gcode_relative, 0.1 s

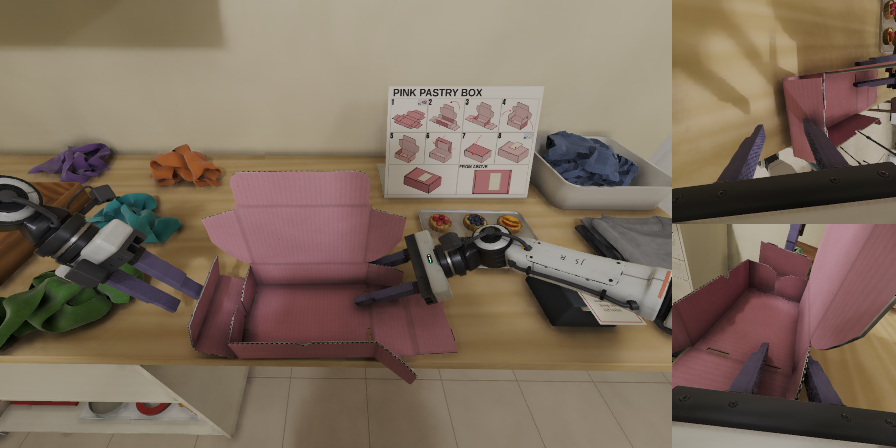R 477 -45 23, -1 88 -47, 99 9 14, 50. L 418 274 71, 1 -56 -83, 1 -83 56, 62. Base. Camera 151 1 505, 73 0 -68, 1 -100 0

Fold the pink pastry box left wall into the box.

T2 G91 G1 X0.3 Y-10.7 Z2.4 A-1.8 B-0.2 C0.0 S78.3
